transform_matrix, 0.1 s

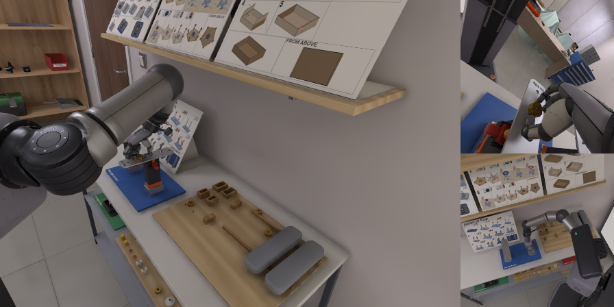R 493 -79 170, 0 0 -100, -54 84 0, 18, tips 14 18 90, 14 60 92, 6 36 62, -8 33 55. Base. Camera -292 -486 655, 88 9 -47, 13 -99 5
matrix: -0.840 -0.542 0.002 0.493 -0.542 0.840 0.003 -0.079 -0.003 0.001 -1.000 0.170; gripper: 0.018; thumb: 0.014 0.018 0.090; index: 0.014 0.060 0.092; middle: 0.006 0.036 0.062; ring: -0.008 0.033 0.055
base: 0.000 0.000 0.000

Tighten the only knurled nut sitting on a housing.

matrix: -0.843 -0.538 0.001 0.493 -0.538 0.843 0.003 -0.079 -0.002 0.002 -1.000 0.171; gripper: 0.012; thumb: 0.014 0.022 0.090; index: 0.014 0.056 0.092
